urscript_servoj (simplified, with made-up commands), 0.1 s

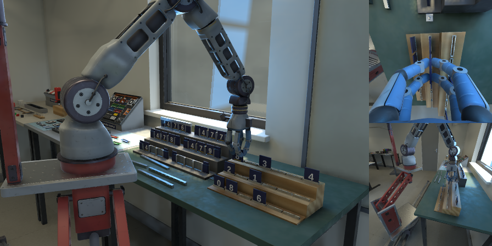R joints 82 39 106 -1 35 -17, 292 -542 147, -1 0 -100, 43 -90 0, 0, tips 18 -7 146, 18 8 146, -18 7 146, -18 -8 146. Torso joints 522. Base. Camera -746 -1 516, 93 -29 -22, -30 -95 0
servoj([1.4280, 0.6876, 1.8499, -0.0144, 0.6026, -0.2931])
rq_move(255)
set_thumb([0.018, -0.007, 0.146])
set_index([0.018, 0.008, 0.146])
set_middle([-0.018, 0.007, 0.146])
set_ring([-0.018, -0.008, 0.146])
set_torso([0.522])
set_base([0.000, 0.000, 0.0000])

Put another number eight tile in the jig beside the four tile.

servoj([1.3207, 0.6567, 1.8993, -0.0438, 0.5854, -0.1611])
set_thumb([0.018, 0.004, 0.141])
set_index([0.018, -0.008, 0.139])
set_middle([-0.018, -0.009, 0.139])
set_ring([-0.018, 0.008, 0.139])
set_base([0.000, 0.000, -0.0002])
